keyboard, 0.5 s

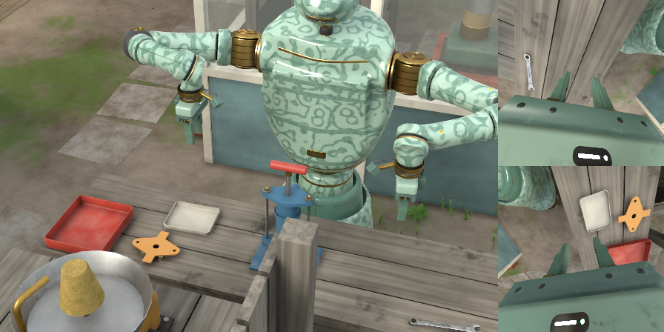R -168 1058 1550, 0 100 1, -34 1 -94, 44. L 362 1117 1296, 1 100 1, 18 -2 98, 40. Base. Camera 1316, -1 60 80, 100 2 0

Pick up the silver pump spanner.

L> d51 f45 s97
